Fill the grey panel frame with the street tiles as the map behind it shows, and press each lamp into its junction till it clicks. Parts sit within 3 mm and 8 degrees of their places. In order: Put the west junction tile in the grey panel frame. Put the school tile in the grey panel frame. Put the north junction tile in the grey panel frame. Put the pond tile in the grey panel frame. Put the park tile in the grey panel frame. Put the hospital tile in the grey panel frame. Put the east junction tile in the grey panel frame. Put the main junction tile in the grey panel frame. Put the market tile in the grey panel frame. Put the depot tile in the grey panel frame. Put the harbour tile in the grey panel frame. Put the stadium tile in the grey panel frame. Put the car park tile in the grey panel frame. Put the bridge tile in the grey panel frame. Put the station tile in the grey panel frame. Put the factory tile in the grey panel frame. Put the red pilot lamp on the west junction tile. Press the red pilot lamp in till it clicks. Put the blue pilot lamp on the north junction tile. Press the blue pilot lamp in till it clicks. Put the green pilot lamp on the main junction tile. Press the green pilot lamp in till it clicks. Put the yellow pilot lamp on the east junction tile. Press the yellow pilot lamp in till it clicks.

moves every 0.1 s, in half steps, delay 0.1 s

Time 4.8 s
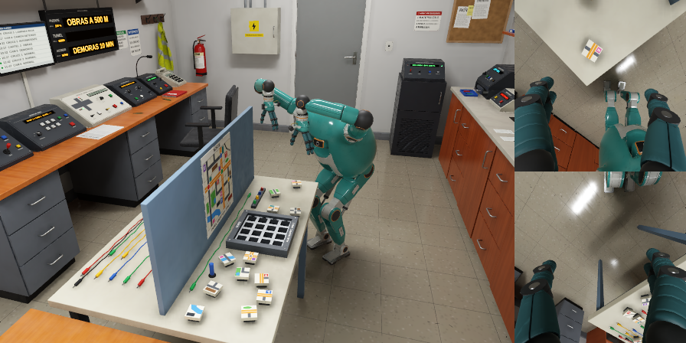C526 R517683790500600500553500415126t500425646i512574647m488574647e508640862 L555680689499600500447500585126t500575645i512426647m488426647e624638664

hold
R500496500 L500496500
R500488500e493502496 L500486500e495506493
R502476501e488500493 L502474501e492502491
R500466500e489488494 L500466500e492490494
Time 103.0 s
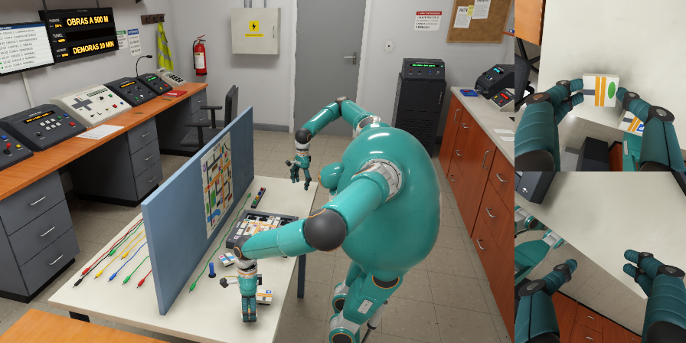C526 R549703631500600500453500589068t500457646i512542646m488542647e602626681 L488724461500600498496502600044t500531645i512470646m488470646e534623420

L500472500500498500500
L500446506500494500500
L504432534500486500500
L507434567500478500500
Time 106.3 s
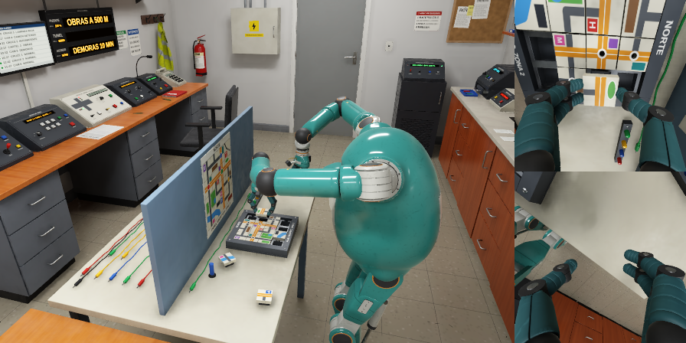C526 R549703631500600500453500589068t500457646i512542646m488542647e602626681 L503714591502600499404502528044t500530645i512470646m488470647e508643518

L502522499
L500516500
L498508501
hold
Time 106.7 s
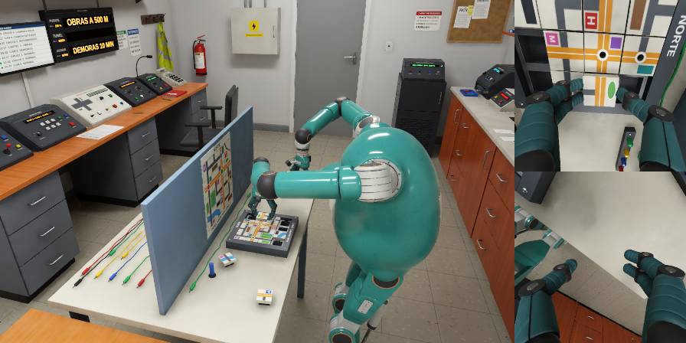C526 R549703631500600500453500589068t500457646i512542646m488542647e602626681 L503719591502600500404502528044t500530645i512470646m488470647e509646518

hold
L500504500t500493498i500505499m500506499
Lt500499500i500501500m500500501
Lt500502500i500498500m500498500
L500500500t500502500i500497500m500497500
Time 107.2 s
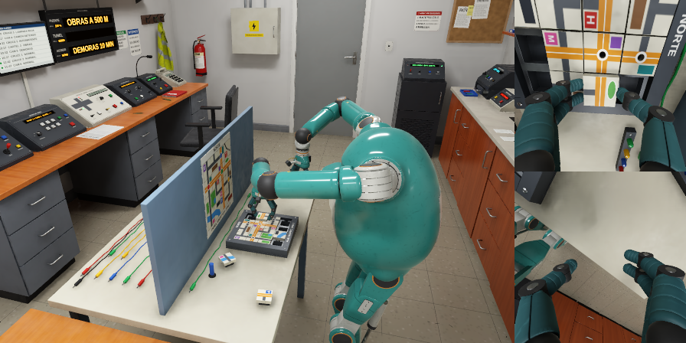C526 R549703631500600500453500589068t500457646i512542646m488542647e602626681 L503719591502600500404502528045t500531645i512469646m488470646e509646519

L500490500t500503500i500496500m500495500
L499476496t500508500i500492500m500491500
L499466475501496502500t500510500i500491500m500490500
L500470448500492500500t500508500m500493500
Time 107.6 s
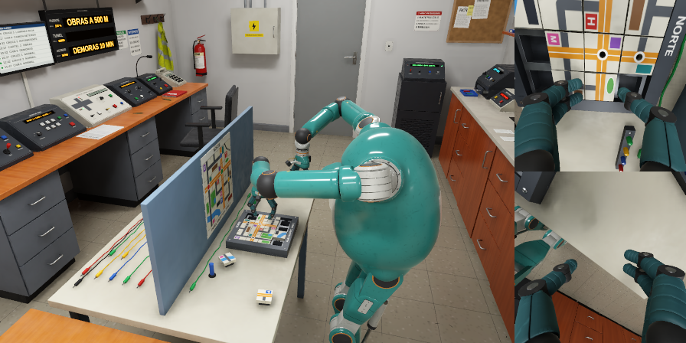C526 R549703631500600500453500589068t500457646i512542646m488542647e602626681 L503717591502600499404502528053t500535646i512465646m488465646e508645518

L498484411500492500500
L498496384499494498500
L498500370499496498500
L498500370
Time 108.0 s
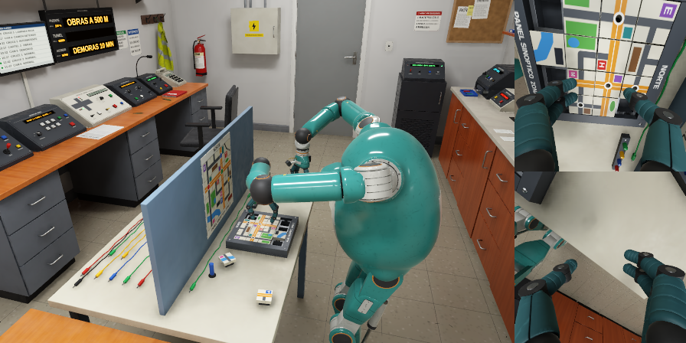C526 R549703631500600500453500589068t500457646i512542646m488542647e602626681 L503713574501600500403501523067t500543646i512459646m488459646e502642500

L499502371500496500500
L499502371
L498502370498496499500
L498502370e531474383
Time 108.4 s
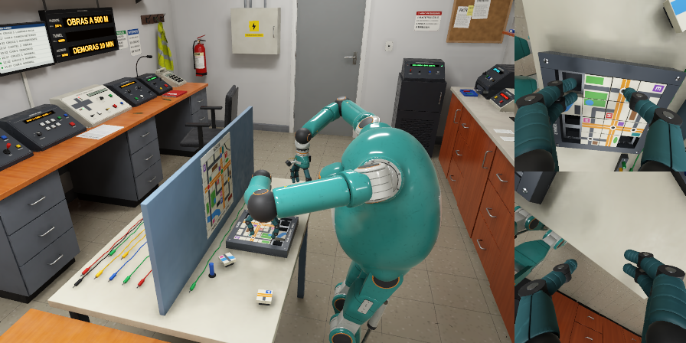C526 R549703631500600500453500589068t500457646i512542646m488542647e602626681 L502713546501600501402501521067t500543646i512459646m488459646e502640472

L499502371499498498500e540470385
L499500371499496498500e551468388
L498502370e559468394
L497500372498498501500e567462400
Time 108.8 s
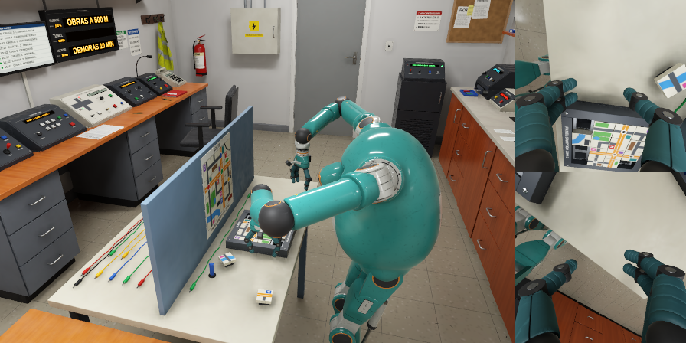C526 R549703631500600500453500588068t500457646i512542646m488542647e602626681 L502714518502600500402502518067t500543646i512459646m488459646e510634447

L499504371498496501500e572462411
L497500374
L498502390500498500500
L499504415500498500500
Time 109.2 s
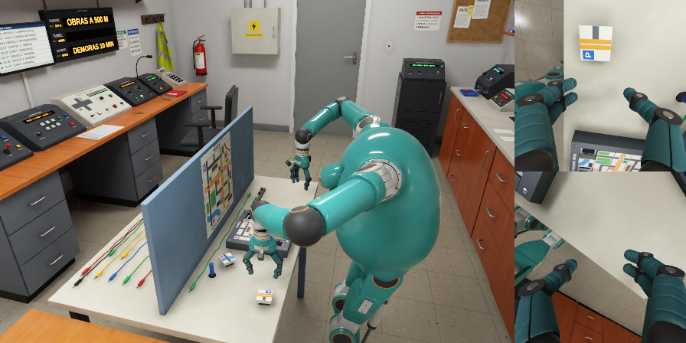C526 R549703631500600500453500589068t500457646i512542646m488542647e602626681 L501714490501600500401501516067t500543646i512459646m488459646e526625427

L500506448
L500508477
L498506494
hold
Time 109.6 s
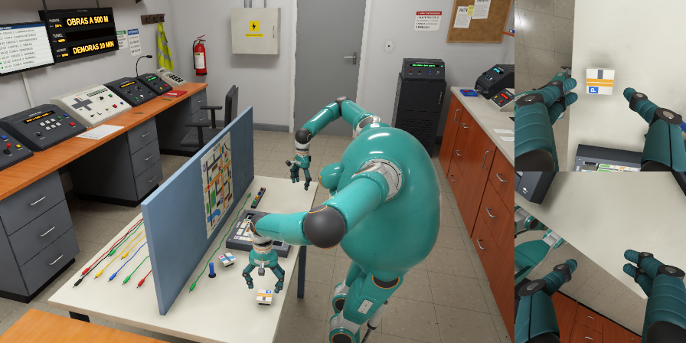C526 R549703631500600500453500589068t500457646i512542646m488542647e602626681 L501715478501600500401501515067t500543646i512459646m488459646e534622421

L500500500
hold
hold
L500512500t500495500i500505500m500505500
L501524502
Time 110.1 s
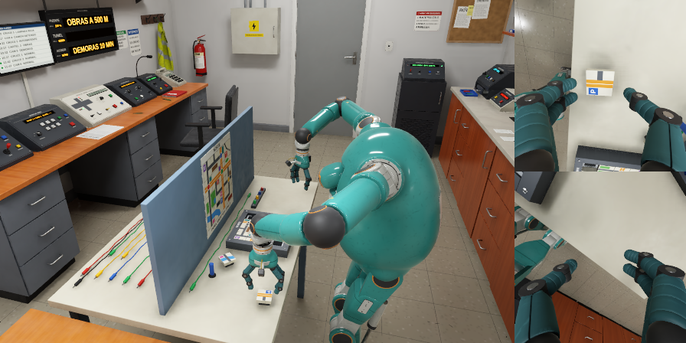C526 R549703631500600500453500589068t500457646i512542646m488542647e602626681 L501716478501600500401501515067t500543646i512459646m488459646e534622421

L502532501499498498500t500495500i500505500m500505500
L502532501t500495500i500505500m500505500
L500526500t500495500i500505500m500505500
L500518500t500495500i500505500m500505500
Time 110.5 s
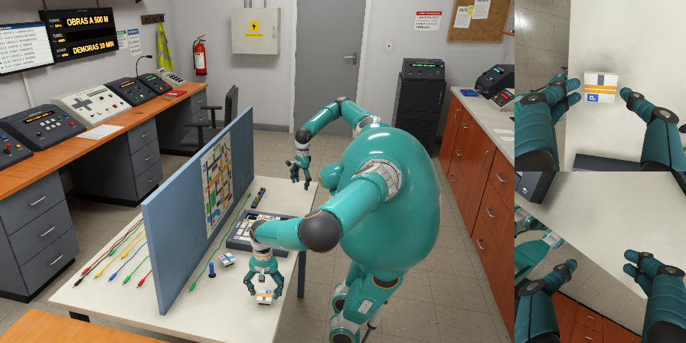C526 R549703631500600500453500588068t500457646i512542646m488542647e602626681 L501722478502600500401502514055t500537646i512464646m488464646e532625422

Lt500495500i500505500m500505500
Lt500495500i500505500m500505500
Lt500495500i500505500m500505500
Lt500497499i500501500m500501500
Lt500492498i500504499m500505499
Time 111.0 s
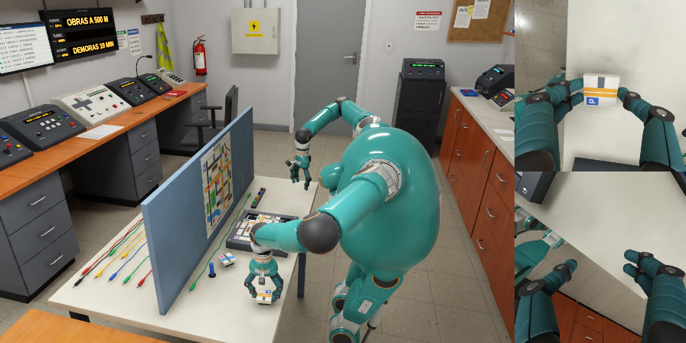C526 R549703631500600500453500588068t500457646i512542646m488542647e602626681 L501724478502600500401502514046t500532646i512469647m488469647e531627422

Lt500487496i500508498m500508498
Lt500486497i500510498m500510498
Lt500486497i500511498m500511498
L500496500
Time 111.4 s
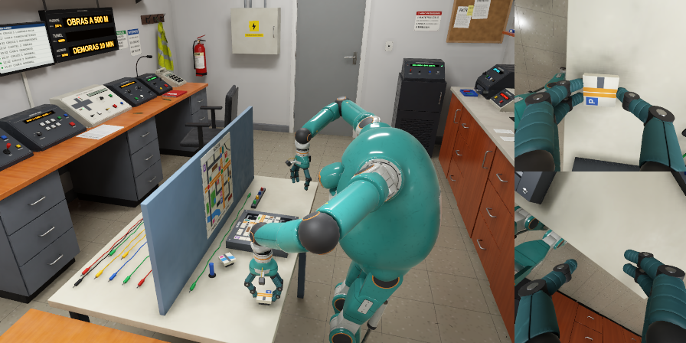C526 R549703631500600500453500589068t500457646i512542646m488542647e602626681 L501724478502600500401502514044t500531645i512469646m488469647e531627422

L500472500500502500500
L499446504500510500500
L504432528500534500500
L512434557500560500500e482480516
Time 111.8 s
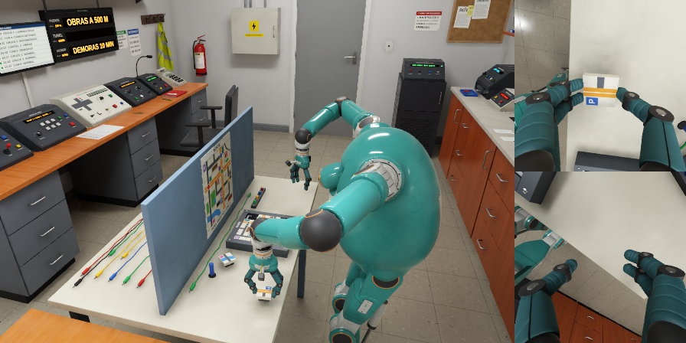C526 R549703631500600500453500589068t500457646i512542646m488542647e602626681 L501718478502600500402502517044t500530645i512470646m488470647e533624421

L520458584500584500500e456500535
L522486600500598500500e438522553
L522500606501602498500e431532565
L522500606501604498500e432530576
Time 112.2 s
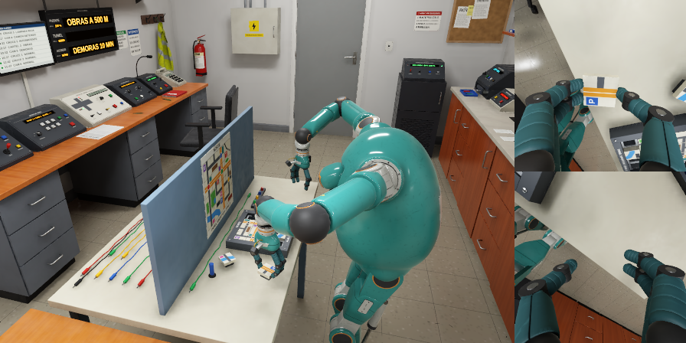C526 R549703631500600500453500589068t500457646i512542646m488542647e602626681 L505709494501600498427502568044t500530645i512470646m488470647e525624428

L526502605502604499500e434528583
L526500605502604499500e440524590
L524500605502604499500e445522599
L522498606502604499500e453516605
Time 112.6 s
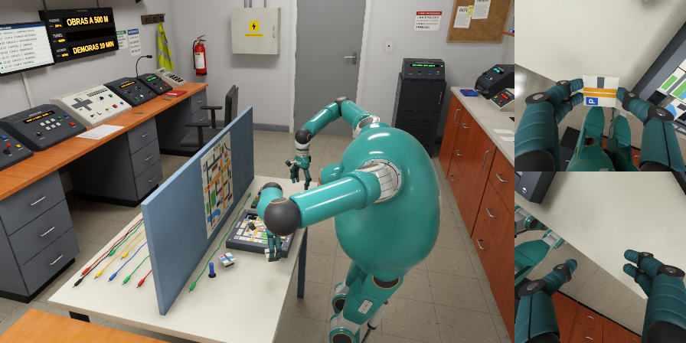C526 R549703631500600500453500589068t500457646i512542646m488542647e602626681 L510709517501600498496502600044t500530645i512470646m488470647e511630446

L526502605502604499500e460514609
L524498605502604501500
L523500604500604500500
L523500604500604500500
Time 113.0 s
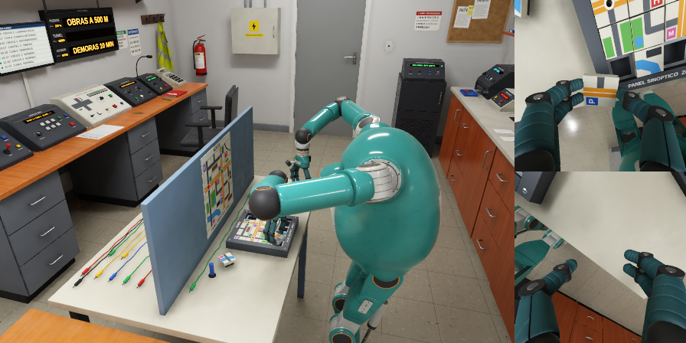C526 R549703631500600500453500589068t500457646i512542646m488542647e602626681 L515709540499600499567501574044t500530645i512470646m488470647e502633469

L524500605502604499500
L523500604502602499500
L521502590502590499500
L515506568502570499500
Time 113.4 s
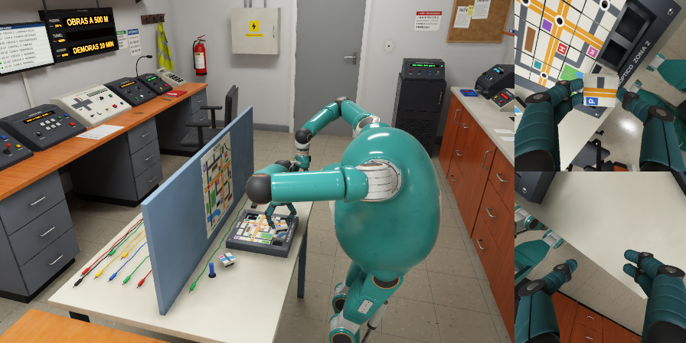C526 R549703631500600500453500589068t500457646i512542646m488542647e602626681 L521709562498600499600502507044t500530645i512470646m488470647e500634493

L509510539502542499500
L504514515502518499500
L501510504
L498504501501502502500
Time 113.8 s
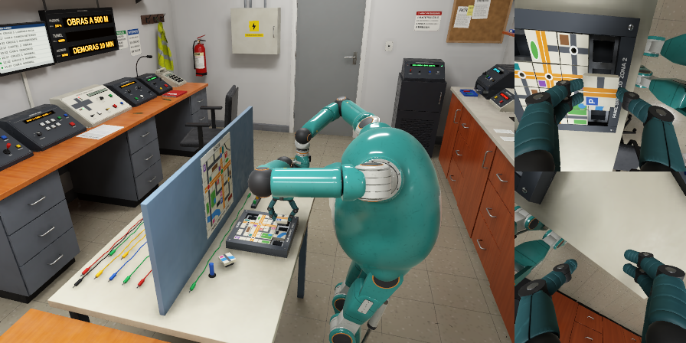C526 R549703631500600500453500588068t500457646i512542646m488542647e602626681 L523711572499600500596501472044t500530645i512470646m488470647e502635502

hold
L500500500500500500500
hold
hold
L504514499
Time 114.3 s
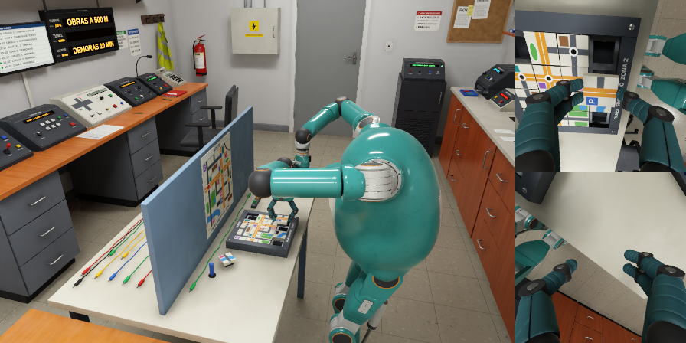C526 R549703631500600500453500589068t500457646i512542646m488542647e602626681 L523712572498600501596502471044t500530645i512470646m488470647e502636503

L506528498
L504532499
L500528500
L500522500
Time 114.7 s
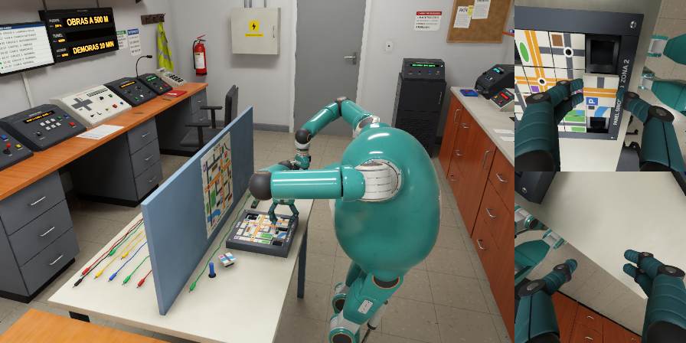C526 R549703631500600500453500589068t500457646i512542646m488542647e602626681 L524716572498600501596502472044t500530645i512470646m488470647e502638503

L500516500
hold
hold
hold
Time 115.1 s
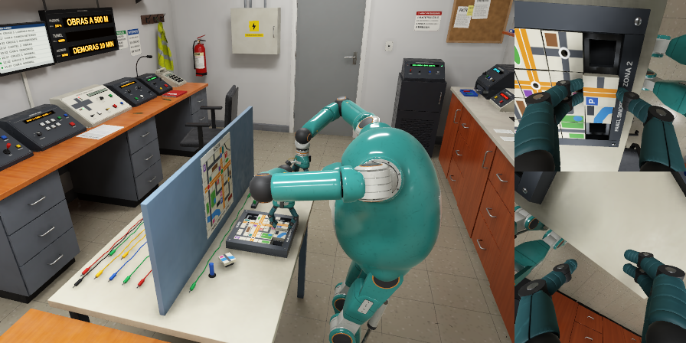C526 R549703631500600500453500588068t500457646i512542646m488542647e602626681 L524719572499600501596502471044t500530645i512470646m488470647e502640503

L500504500t500494499i500506499m500506499
Lt500501500i500501500m500501500
Lt500502500i500498500m500498500
L502502499t500503500i500497500m500497500
L502490499t500504500i500496500m500496500
L497476497500496500500t500509500i500492500m500492500
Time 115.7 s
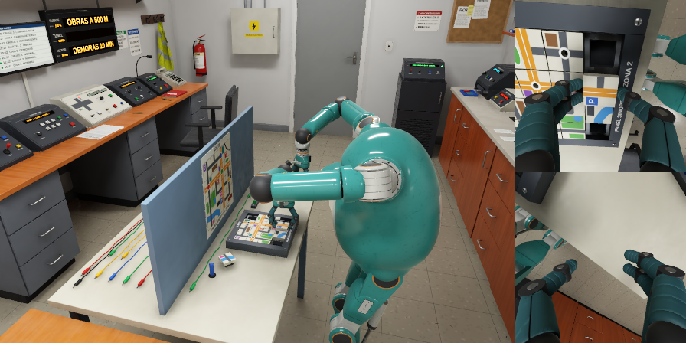C526 R549703631500600500453500589068t500457646i512542646m488542647e602626681 L524719572499600501596502472047t500532645i512468647m488468647e502640503

L484464488500476500500t500510500i500491500m500491500
L468464474498452501500i500493500
L445478453498426501500
L424492438500406500500e492488427
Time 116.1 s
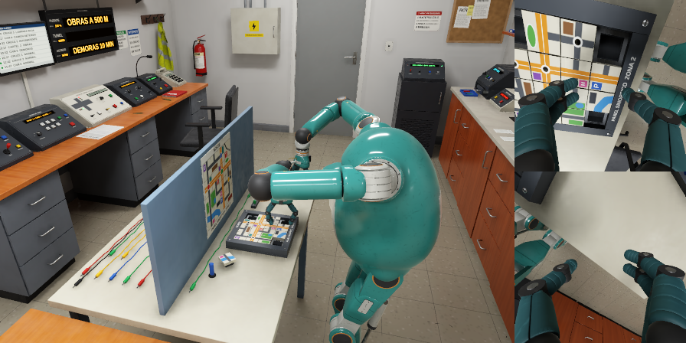C526 R549703631500600500453500589068t500457646i512542646m488542647e602626681 L520713569498600500599502489065t500542645i512459647m488460647e501637499

L416500431500398500500
L413500429500396500500
L415502429498394501500
L416500431498394501500
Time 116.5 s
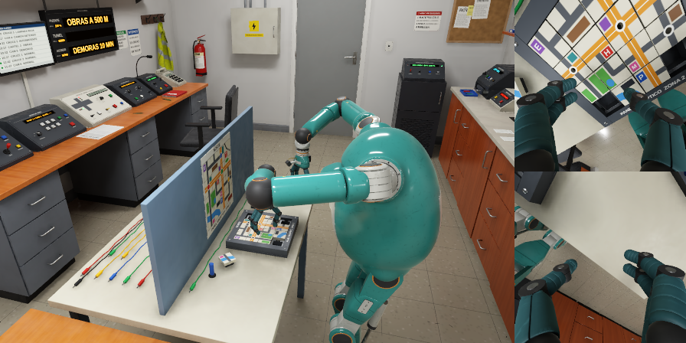C526 R549703631500600500453500589068t500457646i512542646m488542647e602626681 L503712555499600499581501558068t500543645i512458647m488458647e500635483

L416500431499396502500
L413500429499396502500
L413502429500396500500
L416502432500398500500
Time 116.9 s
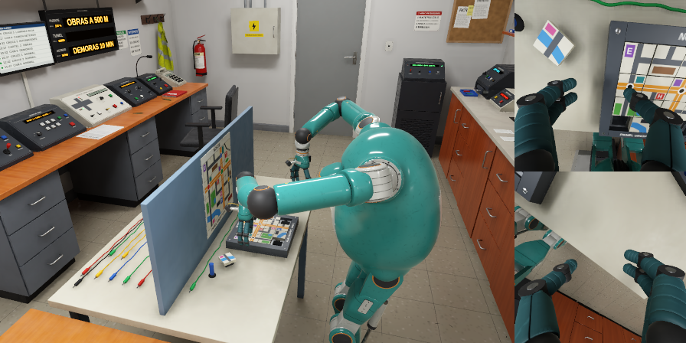C526 R549703631500600500453500589068t500457646i512542646m488542647e602626681 L485712540500600498517502599068t500543645i512458647m488458647e502635471

L427504442499412502500
L445508453499430502500
L468512474500458500500
L487514489500482500500
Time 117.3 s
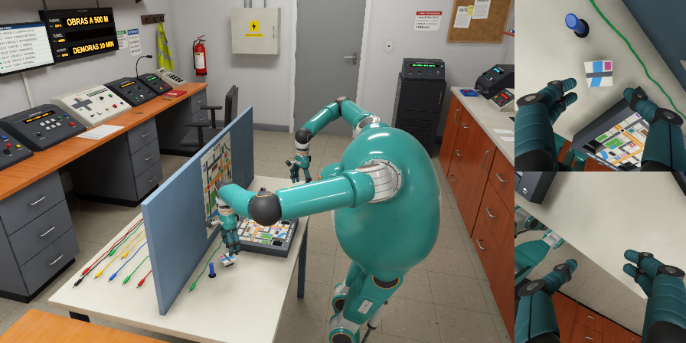C526 R549703631500600500453500589068t500457646i512542646m488542647e602626681 L469713528501600499453502588068t500543645i512458647m488458647e503636465

L495510497
hold
hold
hold
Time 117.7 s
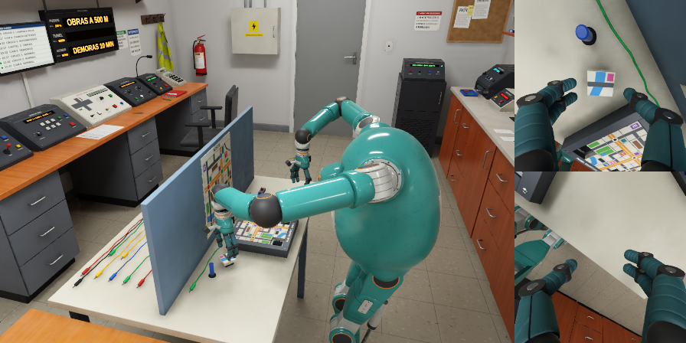C526 R549703631500600500453500589068t500457646i512542646m488542647e602626681 L467715526501600499446502584068t500543645i512458647m488458647e503637464

hold
L502512501t500495500i500505500m500505500
L503524503
L503532503t500495500i500505500m500505500
L502532501t500495500i500505500m500505500
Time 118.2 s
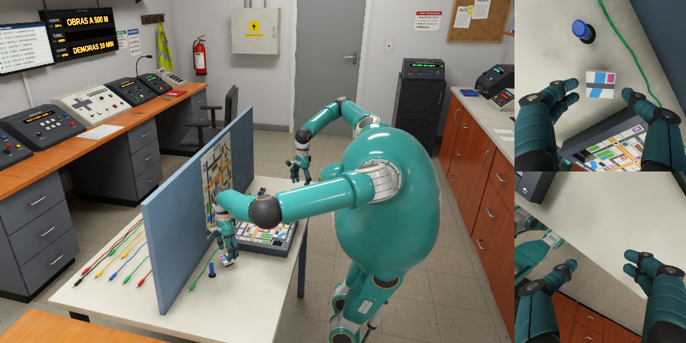C526 R549703631500600500453500588068t500457646i512542646m488542647e602626681 L467718527501600499446502584060t500539645i512462647m488462647e503639465

L502526499t500495500i500505500m500505500
L500518500t500495500i500505500m500505500e499502504
L500508500t500495500i500505500m500505500
Lt500495500i500505500m500505500
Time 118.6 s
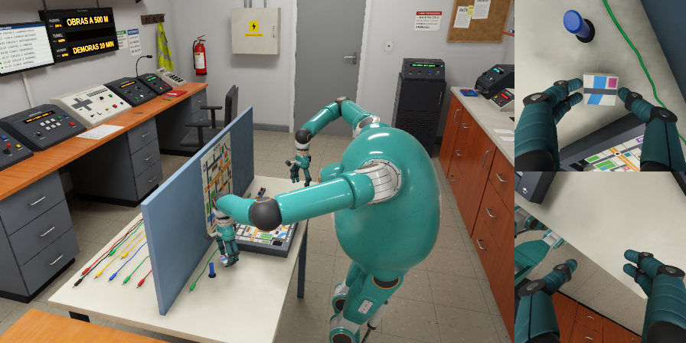C526 R549703631500600500453500589068t500457646i512542646m488542647e602626681 L468723527501600499446502584050t500534645i512467647m488467647e503641466

Lt500495500i500505500m500505500
Lt500499500i500501500m500501500
Lt500495499i500504499m500504499
Lt500489497i500508498m500508498
Lt500486496i500510497m500510497
Li500510498m500510498
L500496500t500486497i500511498m500511498
L500472500500502500500
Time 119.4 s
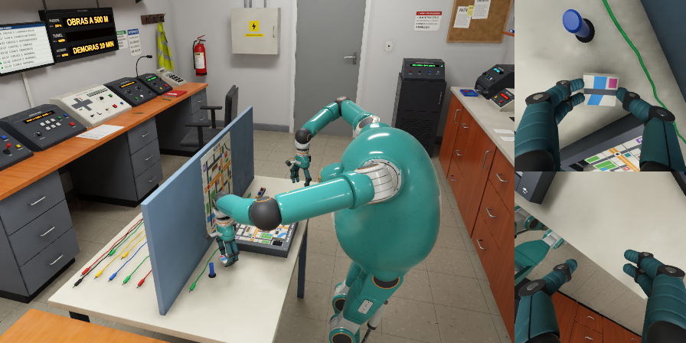C526 R549703631500600500453500589068t500457646i512542646m488542647e602626681 L468723527501600499446502584044t500531645i512470646m488470646e503641466

L502446501500508500500
L515426508500530500500
L534422515500554500500
L553448524500578500500
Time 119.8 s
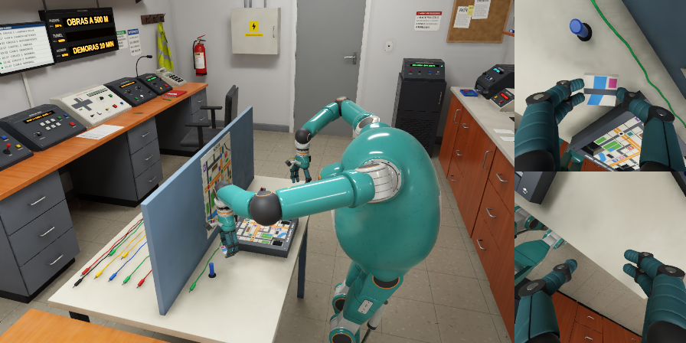C526 R549703631500600500453500589068t500457646i512542646m488542647e602626681 L470711528500600499460501592044t500531645i512470646m488470647e503635464

L566482529499594498500
L571498532499602498500
L572500533499604498500
L574500533501604498500
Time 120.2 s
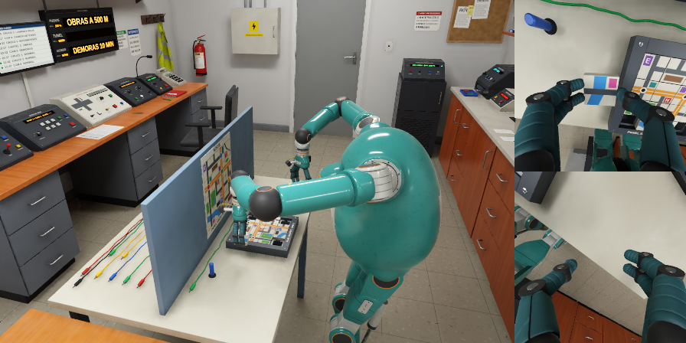C526 R549703631500600500453500589068t500457646i512542646m488542647e602626681 L484706534499600498528502596044t500531645i512470646m488470647e503632464

L573500531501602498500e497494518
L571500532502602499500e496492522
L570500534502604499500
L571502532499604498500
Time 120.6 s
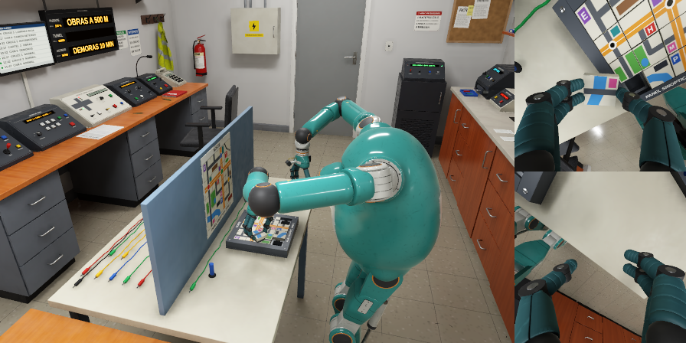C526 R549703631500600500453500588068t500457646i512542646m488542647e602626681 L500706541498600499587502550044t500531645i512470646m488470647e502631468

L569500530499600498500
L562508526500586500500
L548516522502568499500
L528520511501540498500
